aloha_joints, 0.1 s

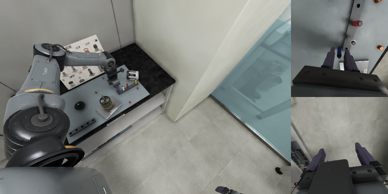R joints 4 1 7 96 1 -100 -8, 455 -301 837, 0 0 -100, 0 -100 0, 94. L joints 50 81 -86 76 -54 3 -94, 328 636 843, -1 0 -100, 1 -100 0, 30. Torso joints 506. Base. Head 55 59. Camera 199 55 1623, 29 42 -86, 82 -58 0
[0.870, 1.414, -1.503, 1.323, -0.944, 0.047, -1.642, 0.31, 0.076, 0.011, 0.126, 1.671, 0.013, -1.748, -0.139, 1.00, 0.506, 0.000, 0.000, 0.000, 0.954, 1.037]

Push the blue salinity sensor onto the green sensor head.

[0.863, 1.401, -1.505, 1.306, -0.934, 0.052, -1.646, 0.00, 0.076, 0.011, 0.126, 1.671, 0.012, -1.748, -0.139, 1.00, 0.506, 0.000, 0.000, 0.000, 0.954, 1.037]
